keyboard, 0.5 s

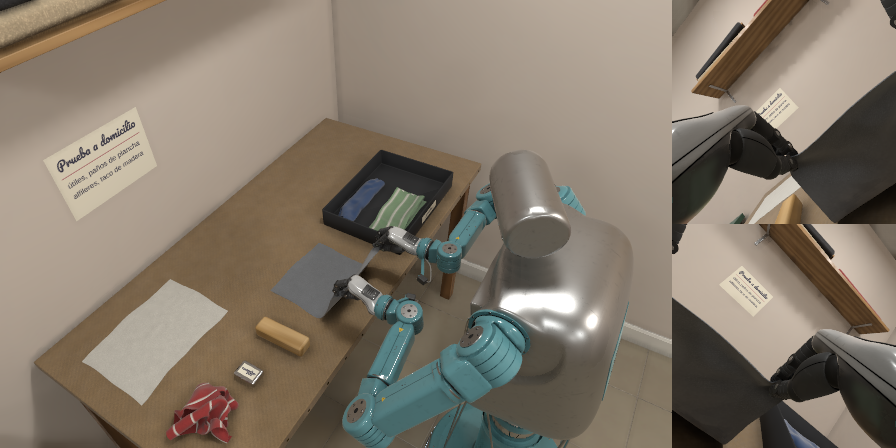R 68 1070 1064, -64 64 42, -54 -76 35, 0, tips 15 38 126, 21 51 126, 3 49 125. L -46 1071 888, -64 64 41, 54 77 -35, 0, tips 16 -41 125, 23 -51 126, 4 -49 125. Base. Camera 2006, -4 68 74, 100 6 0

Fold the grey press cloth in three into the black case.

R> a28 r60 w19 L> a28 r60 w18
